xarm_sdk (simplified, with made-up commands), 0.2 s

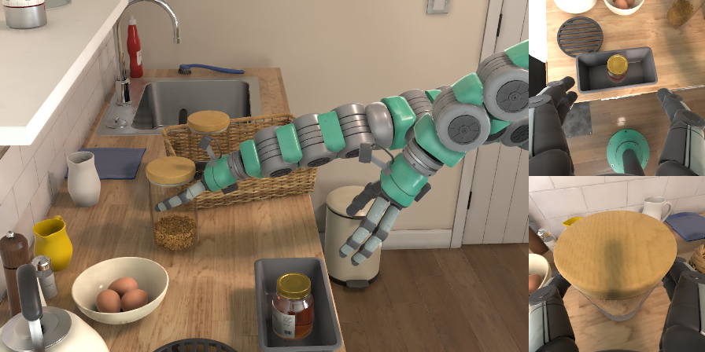R 1004 -99 124, 89 -8 -44, -9 -100 0, 115, tips 0 -66 146, 12 66 147, -12 66 147. L 649 174 217, 57 -3 -82, -5 -100 0, 116, tips 0 67 146, 12 -66 146, -12 -66 146. Camera 717 1039 745, 8 -89 -45, -100 -9 0
right.set_servo_cartesian([1004.1, -98.6, 124.0, -180.0, -63.9, -5.1])
right.set_gripper_position(775)
right.move_thumb(0.0, -66.4, 145.5)
right.move_index(11.5, 65.5, 146.9)
right.move_middle(-11.5, 65.7, 147.1)
left.set_servo_cartesian([648.6, 173.5, 216.7, 179.9, -34.8, -2.6])
left.set_gripper_position(779)
left.move_thumb(0.0, 66.9, 145.5)
left.move_index(11.5, -66.0, 146.4)
left.move_middle(-11.5, -65.8, 146.4)

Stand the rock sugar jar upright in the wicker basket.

right.set_servo_cartesian([1003.8, -99.0, 123.7, -179.9, -63.9, -5.1])
right.set_gripper_position(763)
right.move_thumb(0.0, -63.5, 145.5)
right.move_index(11.5, 63.2, 146.8)
right.move_middle(-11.5, 63.9, 147.0)
left.set_servo_cartesian([648.5, 173.7, 216.8, 179.9, -34.8, -2.6])
left.move_thumb(0.0, 66.7, 145.6)
left.move_index(11.5, -66.1, 146.3)
left.move_middle(-11.5, -65.4, 147.1)
